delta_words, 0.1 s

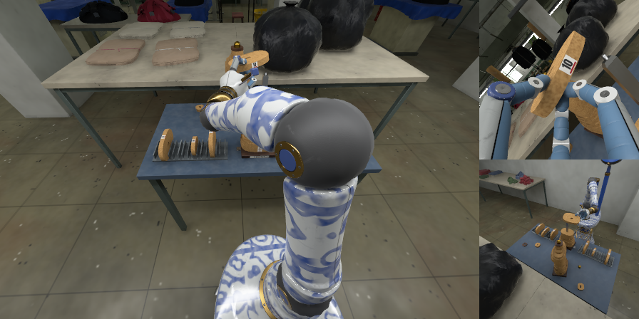R 18 256 628, 34 -10 94, 24 97 2, 10, tips 0 -20 147, 5 8 143, -6 8 143. Base. Head -7 49. Camera 644, 0 75 66, 100 0 0

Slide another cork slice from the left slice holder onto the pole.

R right 30 up 15 near 25 tipaway 2 cw 11 tipleft 7 close 10t500520489i486487488m513487488 B500500500 E500500
